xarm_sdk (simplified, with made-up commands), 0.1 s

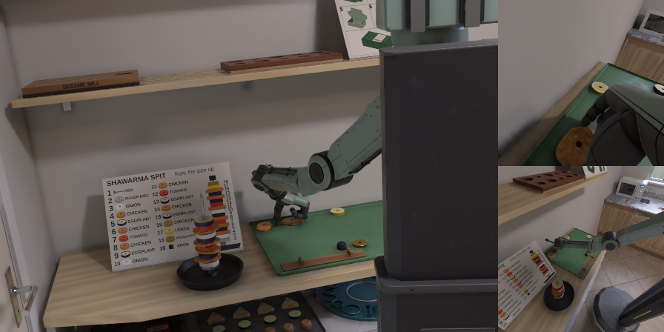R 727 338 903, 33 15 -93, 45 -89 2, 54, tips 20 6 148, 19 106 150, 8 52 90, -13 49 79. Base. Camera -1034 226 1617, 95 13 -28, 11 -99 -9
arm.set_servo_cartesian([727.3, 338.0, 903.4, 178.9, -21.4, 27.5])
arm.set_gripper_position(399)
arm.move_thumb(19.6, 6.0, 148.4)
arm.move_index(19.3, 105.9, 150.2)
arm.move_middle(8.1, 52.5, 89.6)
arm.move_ring(-13.2, 48.6, 79.5)
base.move(0.0, 0.0, 0.0)

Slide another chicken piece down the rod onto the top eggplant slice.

arm.set_servo_cartesian([726.5, 337.0, 899.1, 178.2, -21.1, 27.7])
arm.set_gripper_position(345)
arm.move_thumb(19.6, 12.0, 146.4)
arm.move_index(19.3, 102.0, 150.2)
arm.move_middle(8.1, 52.3, 89.1)
arm.move_ring(-13.2, 48.6, 79.1)
base.move(-0.1, -0.1, 0.0)
